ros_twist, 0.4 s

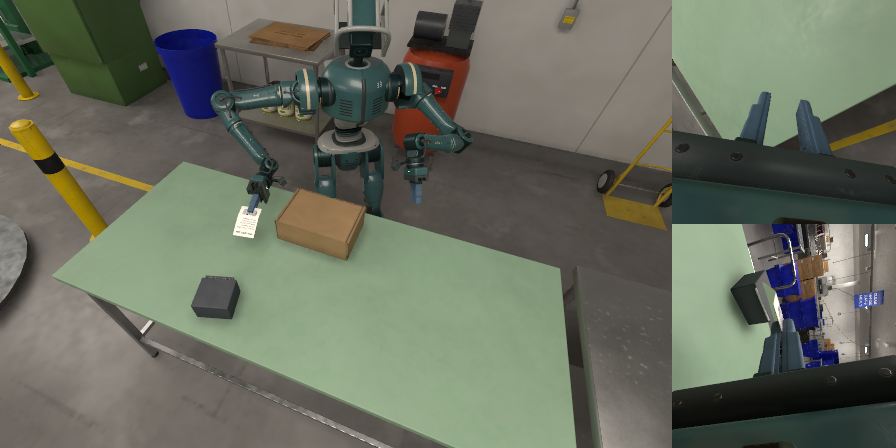R 462 -476 1005, 91 -38 -18, 16 -8 98, 0. L 531 120 1023, 58 -1 -82, -82 0 -58, 30. Base. Camera 1343 -358 1857, -66 15 -74, 19 98 2

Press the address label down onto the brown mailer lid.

right_twist: {linear: {x: 0.073, y: 0.040, z: 0.000}, angular: {x: 0.00, y: 0.00, z: 0.13}}
right_gripper: {position: 0.000}
left_twist: {linear: {x: 0.000, y: 0.000, z: 0.000}, angular: {x: 0.00, y: 0.00, z: 0.00}}
left_gripper: {position: 0.030}
cmd_vel: {linear: {x: -0.017, y: 0.017}, angular: {z: -0.114}}
